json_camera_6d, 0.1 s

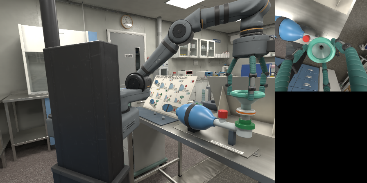R 395 12 529, 4 99 14, 100 -5 6, 98. Base. Camera 1199, -4 -99 -15
{"arm": {"position": [0.395, 0.012, 0.529], "rotation": [-0.071, -0.140, 0.988, 0.997, -0.051, 0.064], "gripper": 0.098}, "base": [0.000, 0.000, 0.000]}

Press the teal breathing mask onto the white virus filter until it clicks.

{"arm": {"position": [0.395, 0.025, 0.531], "rotation": [-0.070, -0.144, 0.987, 0.997, -0.046, 0.064], "gripper": 0.086}, "base": [0.000, 0.000, 0.000]}
